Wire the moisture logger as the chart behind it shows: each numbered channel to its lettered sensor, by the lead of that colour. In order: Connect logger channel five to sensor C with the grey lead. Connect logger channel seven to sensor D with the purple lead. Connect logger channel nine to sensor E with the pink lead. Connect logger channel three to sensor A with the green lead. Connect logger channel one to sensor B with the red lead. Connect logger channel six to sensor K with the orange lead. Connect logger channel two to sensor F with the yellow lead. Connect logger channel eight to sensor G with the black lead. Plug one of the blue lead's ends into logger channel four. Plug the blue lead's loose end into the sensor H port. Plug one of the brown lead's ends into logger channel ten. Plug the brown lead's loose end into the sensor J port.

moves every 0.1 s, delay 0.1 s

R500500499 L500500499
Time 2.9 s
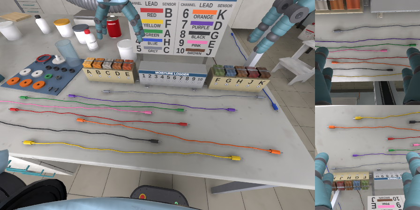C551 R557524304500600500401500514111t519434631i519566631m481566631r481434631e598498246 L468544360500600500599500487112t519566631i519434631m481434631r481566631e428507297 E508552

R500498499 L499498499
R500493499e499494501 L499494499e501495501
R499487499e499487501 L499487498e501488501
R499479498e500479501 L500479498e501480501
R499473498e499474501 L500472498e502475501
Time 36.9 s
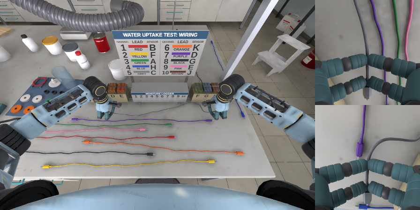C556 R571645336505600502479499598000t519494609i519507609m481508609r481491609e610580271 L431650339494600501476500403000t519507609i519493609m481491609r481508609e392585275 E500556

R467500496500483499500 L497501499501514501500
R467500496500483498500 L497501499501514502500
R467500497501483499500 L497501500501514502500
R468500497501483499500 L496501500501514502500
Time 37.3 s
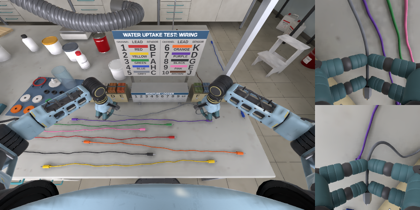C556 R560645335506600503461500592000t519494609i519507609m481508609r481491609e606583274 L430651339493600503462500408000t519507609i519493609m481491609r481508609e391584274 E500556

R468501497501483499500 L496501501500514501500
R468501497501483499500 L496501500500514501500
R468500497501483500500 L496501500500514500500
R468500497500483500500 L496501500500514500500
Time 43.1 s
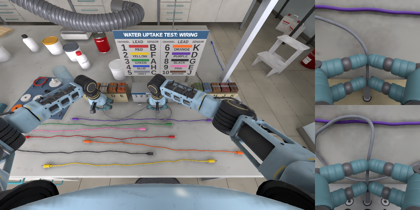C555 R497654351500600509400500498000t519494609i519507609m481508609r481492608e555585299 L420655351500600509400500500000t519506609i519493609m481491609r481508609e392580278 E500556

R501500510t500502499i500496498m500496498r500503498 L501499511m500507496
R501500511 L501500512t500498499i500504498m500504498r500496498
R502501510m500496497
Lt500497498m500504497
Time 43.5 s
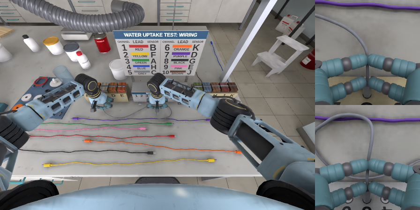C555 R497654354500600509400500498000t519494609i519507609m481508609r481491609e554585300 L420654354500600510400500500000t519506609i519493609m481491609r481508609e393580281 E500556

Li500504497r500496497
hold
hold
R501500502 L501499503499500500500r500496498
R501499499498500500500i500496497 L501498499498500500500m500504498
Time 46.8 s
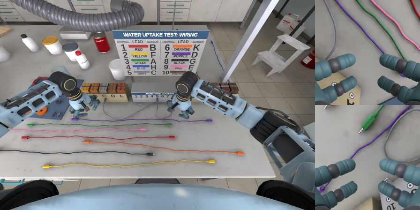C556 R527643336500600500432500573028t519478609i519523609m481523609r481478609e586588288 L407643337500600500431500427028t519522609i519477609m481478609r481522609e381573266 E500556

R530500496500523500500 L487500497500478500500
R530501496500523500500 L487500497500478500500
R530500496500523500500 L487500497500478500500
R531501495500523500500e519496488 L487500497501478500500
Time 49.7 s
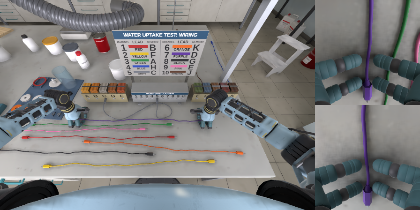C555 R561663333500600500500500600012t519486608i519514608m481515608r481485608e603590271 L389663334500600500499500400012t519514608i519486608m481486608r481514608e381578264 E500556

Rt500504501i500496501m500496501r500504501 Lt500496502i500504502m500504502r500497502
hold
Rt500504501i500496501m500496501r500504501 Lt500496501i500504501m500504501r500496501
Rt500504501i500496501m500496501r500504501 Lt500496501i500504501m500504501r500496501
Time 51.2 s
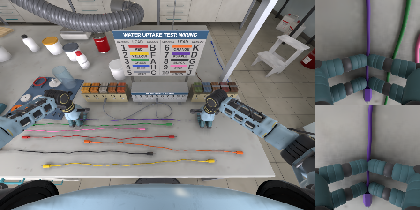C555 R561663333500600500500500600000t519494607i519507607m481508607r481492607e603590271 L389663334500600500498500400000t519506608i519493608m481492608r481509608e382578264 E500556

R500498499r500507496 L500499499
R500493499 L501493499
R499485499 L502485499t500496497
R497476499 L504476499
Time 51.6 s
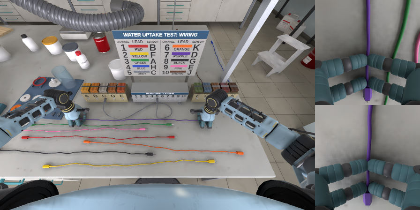C556 R561662332500600500500500600000t519494608i519507608m481508608r481492608e603590270 L390662333500600500498500400000t519506609i519493608m481492608r481509608e381577263 E500556

R494469498 L507469498r500493496
R492468498 L509468498
R491471499 L510471499
R493479500 L507478500
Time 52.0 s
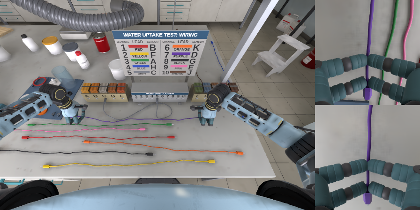C556 R559653332500600500500500600000t519494608i519507608m481508608r481492608e605588271 L392653333500600500498500400000t519506608i519493608m481492608r481508608e379574262 E500556

R496488500 Lm500507495
L502494499
hold
L501499498
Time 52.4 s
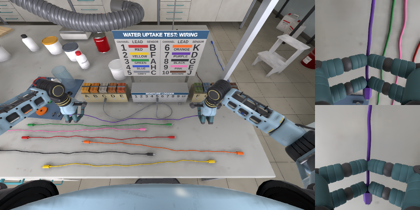C556 R558649332500600500499500600000t519494608i519507608m481508608r481492608e605587272 L393649333500600500498500400000t519506608i519493608m481492608r481508608e378572261 E500556

hold
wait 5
R496496498500497500500 L504495498500504501500
R492491497500492499500 L508490497500508501500
R486485496500487499500 L513484496500513502500
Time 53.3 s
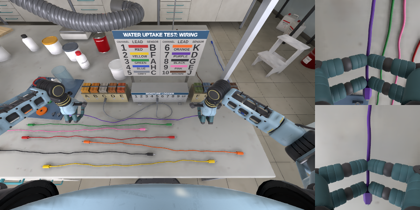C556 R557649332500600500499500600000t519494608i519507608m481508608r481492608e605587272 L393649333500600500498500400000t519506608i519493608m481492608r481508608e378572261 E500556

R482480496501483498500 L517479496500516502500t500497497i500506496m500506496r500495496
R480476496501480498500 L519476495500519502500t500498499i500503498m500504498r500497498
R479475496500479498500 L520475495500521502500i500504498
R478475496500479499500e493493515 L520475494500521502500t500497498i500505497r500496497
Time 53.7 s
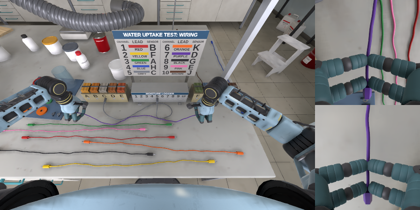C556 R551642331502600501479499598000t519494608i519507608m481508608r481492608e603586275 L399642332497600500479500402000t519506608i519493608m481491608r481509608e377569260 E500556

R478476496500479499500 L521476495500521501500m500505497r500495497
R479477496501479499500 L521478496501521501500t500496497i500506496m500506496r500494496
R479480497501478498500 L521481497501521501500m500507496
R479484498501478498500 L520484497501521501500i500507495m500507495r500493495e501497505
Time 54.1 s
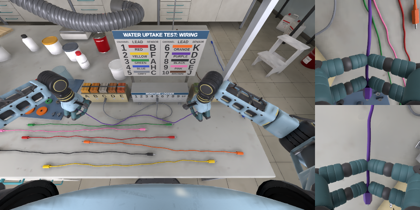C556 R545636330503600502460500592000t519494608i519507608m481508608r481492608e601584279 L404635331496600502459500409000t519506609i519493609m481492609r481509608e377568260 E500556

R478488499501479498500 L520488498500521501500t500495497e502498507
R479493501500479499500 L519493499500522501500t500497498i500505497m500505497r500495497
R479496502501479499500 L520497501501522501500t500498499i500503498m500503498r500496498
R479499502501478499500 L519499501501521501500
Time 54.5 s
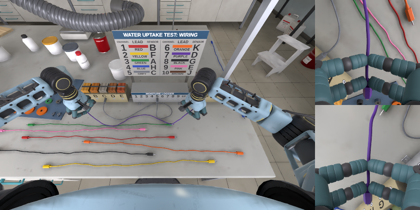C556 R538631330505600504439500579000t519494608i519507608m481508608r481492608e598584283 L410631331495600503439500421000t519506609i519493609m481492608r481509608e377567262 E500556

R480501502501478499500 L519500502501521501500
R480501503501479499500 L519500502502521501500i500504497m500504497
R480501503502479500500 L520501502502521501500t500497498i500505497m500505497r500495497
R480501503502479500500 L519501502501521501500i500505496
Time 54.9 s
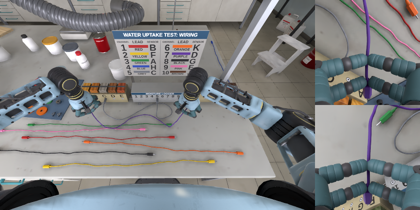C556 R532631331505600506422500562000t519494608i519507608m481508608r481492608e593584286 L416631332495600506422500438000t519506609i519493609m481491609r481509609e378569264 E500556

R480501503501478500500m500493496 L519501502501521500500i500504497m500504497r500496497
R480501503500478500500t500502499i500497498m500496498r500504498 L519501502500522500500
R480501504500478500500m500497498 L519501503500521500500
R480500504500479500500 L519501503500521500500
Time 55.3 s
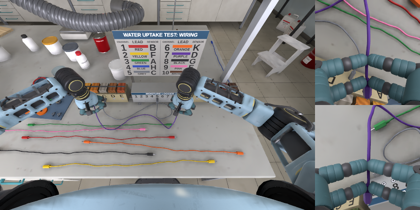C556 R525632332504600508409500542000t519494608i519507608m481508608r481491608e589584289 L422632333496600508409500458000t519506609i519493609m481491609r481509609e380570266 E500556

R480500504501479501500i500496498m500496497 L519500503500521500500
R481501504501479501500t500503498i500495497m500495496r500505496 L518501503500521500500
R481503505501480501500m500494496r500506496 L517503504500520500500
R484511508500482500500t500504498i500494496 L515512507500518500500
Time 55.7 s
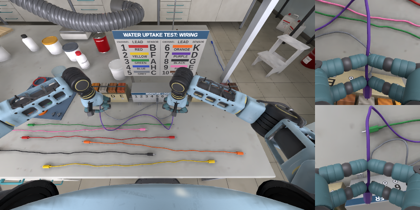C556 R518632334501600509402500520000t519494608i519507608m481509609r481491609e585583292 L428632334498600508402500480000t519506609i519493609m481491609r481509609e382572269 E500556

R486521510500485500500t500504497m500493495r500507495 L513522510501515500500
R491530513500490500500i500493495m500492495 L509531512501510500500
R495536513m500493495 L505535513
R499538513t500502499i500497498m500496498r500504498 L503537513
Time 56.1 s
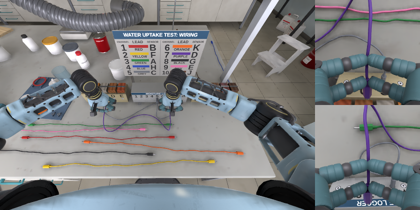C556 R513638337500600508400500502000t519494608i519507608m481508608r481492608e580584294 L432638337500600508400500498000t519506609i519493609m481491609r481509609e386575273 E500556

R501537512 L502536512
R501534511 L501533510
R501529509 L500528509
R501519506 L500519506
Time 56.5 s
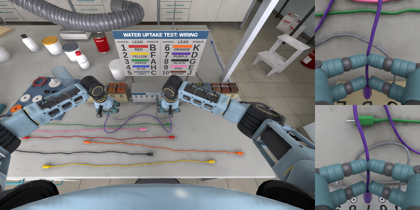C556 R513651342500600508400500500000t519494609i519507609m481509609r481491609e575588293 L433651342500600508400500500000t519506609i519493609m481491609r481509609e391581275 E500556

R501510503501500500500
R501503500
hold
hold
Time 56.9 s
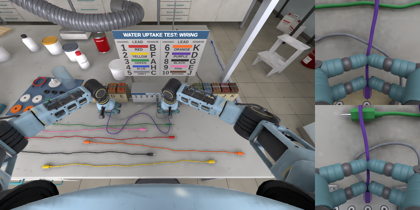C556 R513655343500600508400500500000t519494609i519507609m481509609r481491609e574588293 L433655343500600509400500499000t519506609i519493609m481491609r481509609e392582276 E500556

hold
hold
R501499501 L501499501
R501499504 L501499503
R501498506 L501499505500501500500
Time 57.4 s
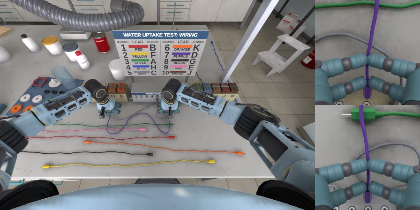C556 R513655344500600509400500500000t519494609i519507609m481509609r481491609e574588293 L433655344500600509400500499000t519506609i519493609m481491609r481509609e392582276 E500556

R501498506 L501499506
R501498506 L501498507
R501499506 L501498507
R500499507 L501498507
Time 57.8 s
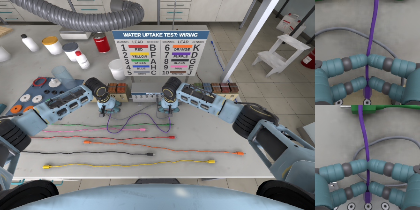C556 R513654346500600509400500500000t519494609i519507609m481509609r481491609e573588294 L433655346500600509400500500000t519506609i519493609m481491609r481509609e393582277 E500556

R500499506 L501499506
R500499506 L501499506
R501500506 L501499506
R501500506 L500499506
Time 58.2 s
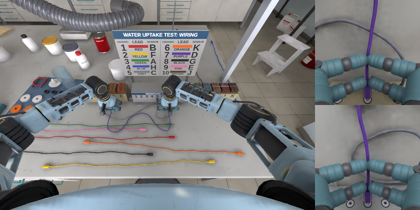C556 R513654348500600509400500500000t519494609i519507609m481509609r481491609e571587294 L433655348500600509400500500000t519506609i519493609m481491609r481509609e395583279 E500556

R501500506 L501499507
R501500508 L501500508
R501500509 L501500510
R501500509 L501500509
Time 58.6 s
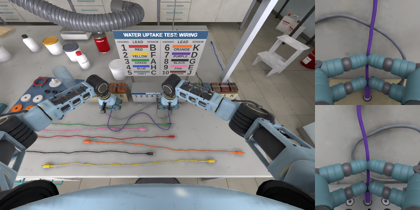C555 R513654351500600509400500500000t519494609i519507609m481509609r481491609e570587296 L433655351500600509400500500000t519506609i519493609m481491609r481509609e396583281 E500556

R501500509 L501499510
R501500510 L501499511r500496498
R502501511 L501500512
Lm500504498
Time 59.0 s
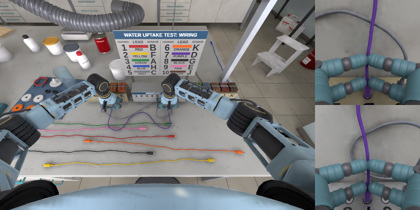C555 R512654353500600509400500500000t519494609i519507609m481509609r481491609e568587298 L433654354500600509400500500000t519506609i519493609m481491609r481509609e397583284 E500556

hold
R501500506
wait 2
R501500503 L501500503499500500500
R501499500499500500500 L500499499498500500500
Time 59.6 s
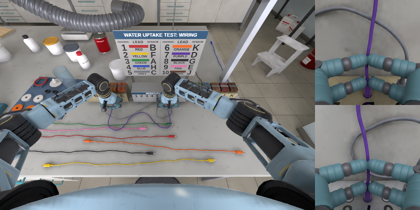C555 R513654354500600509400500500000t519494609i519507609m481508609r481491609e568586298 L433655354500600509400500500000t519506609i519493609m481491609r481509609e398583284 E500556

R501499499t500500499i500499499m500499498r500502498 L500499499t500500499i500501498m500501498r500499498
Rt500495500i500504500m500503499r500497499 L501499499t500505500i500496500m500497500r500503500
Rt500492500i500507500m500506500r500494500 Lt500508500i500493500m500494500r500506500
Rt500492500i500507500m500506500r500494500 Lt500508501i500493501m500494501r500506501
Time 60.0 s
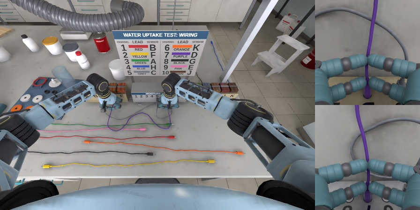C556 R512654352500600509400500500002t519491609i519509609m481510608r481490609e568586296 L433654352500600508400500500002t519509609i519491609m481490608r481510608e397583282 E500556

Rm500506501r500494501 Lt500505500i500495500m500494500r500505500
Rm500503500r500498500 Lm500497500r500504500
Rm500501500 Lm500499500r500501500
R501498497t500501500 L500498497
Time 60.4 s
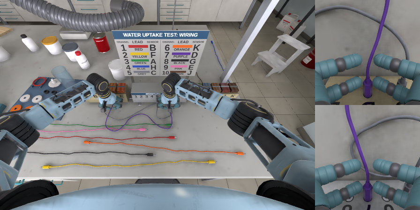C556 R513654352500600508400500500014t519484609i519515609m481516609r481485609e569586295 L433654351500600508400500500014t519515609i519485609m481484609r481515609e397583281 E500556

R501493496499500500500 L500492496r500499500e497494502
R501486493 L500484493499500500500
R501478486498500500500e511493502 L500476484498499500500
R501473477498501500500 L497471475498498500500t500506500i500494500m500494500r500506500
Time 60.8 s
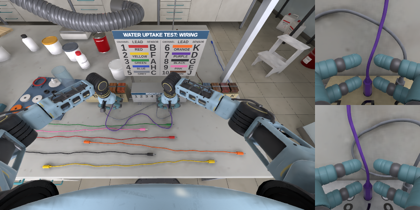C556 R513652351500600508400500500013t519485609i519515609m481516609r481485609e569586296 L433652351500600508400500500014t519515609i519485609m481484609r481515609e396581281 E500556

R501473470498505500500 L490472469498493500500t500507500i500492500m500493500r500507500
R501476467498511500500t500493500i500506500m500506500r500494500 L480477468498488500500i500493500
R501484472498516500500t500492500i500507500m500507500r500493500 L471485472498483500500
R501492478498519500500r500493500 L465492479498480499500
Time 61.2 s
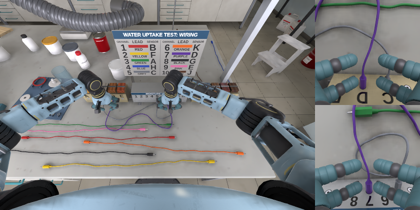C556 R513643342500600506400500506018t519482609i519517609m481518609r481483609e576585295 L429643341499600506400500492027t519522609i519478609m481478609r481521609e387576274 E500556

R501498484497521500500i500504500 L462497485497478499500
R502501487497522501500 L462499488497477499500
R503501488498522501500 L462500488498477500500
R503501488498522501500 L462500487498477500500
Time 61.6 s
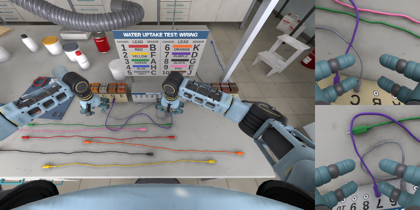C556 R513642337501600504403500526028t519478609i519522609m481522609r481478609e577586293 L419642337499600504404500472029t519522609i519477609m481478609r481522609e383574269 E500556

R502501488499522501500 L461499487498477500500
R502501487498522501500 L461499488498477499500
R502501488498521501500 L461499489499477499500
R502501489498521501500 L462499489499477499500
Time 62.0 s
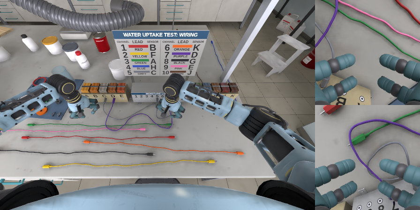C556 R513643334501600502413500549029t519477609i519523609m481523609r481477609e578589291 L406642333499600501414500448029t519522609i519477609m481478609r481522609e379570263 E500556

R503501489499521501500 L462500489499477500500
R503501489500522500500 L462499489499477500500
R503501489500522500500 L461499489500477500500
R503501489500522500500 L461499490500477500500
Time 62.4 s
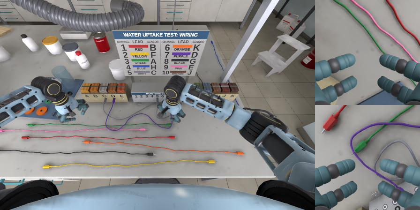C556 R514643330500600500427500568029t519477609i519523609m481523609r481477609e579591289 L394643330500600500430500428029t519522609i519477609m481478609r481522609e376567258 E500556

R504501490500522500500 L461500490500477501500
R504502490500522500500e504504494 L461500490500477501500
R504502490500521500500 L460499490500477501500
R504502490500521500500 L460499490500477500500
